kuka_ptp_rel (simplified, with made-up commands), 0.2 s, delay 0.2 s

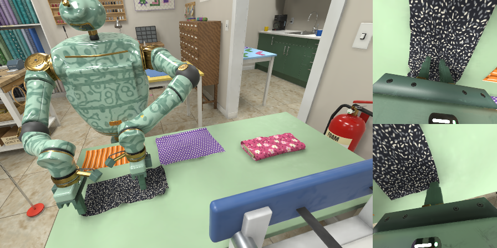R joints 60 6 -45 68 76 -122 -8, 588 -86 823, 10 0 -99, 99 -2 10, 0. L joints 96 22 -113 86 106 -76 -2, 529 107 815, 7 0 -100, -100 0 -7, 22. Torso joints 290. Base. Camera 1028 171 1338, -84 19 -51, 25 97 -5

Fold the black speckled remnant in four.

R: PTP_REL {A1 -1.07, A2 0.78, A3 -0.40, A4 8.52, A5 4.69, A6 -7.10, A7 13.18}
L: GRIP(21.9)
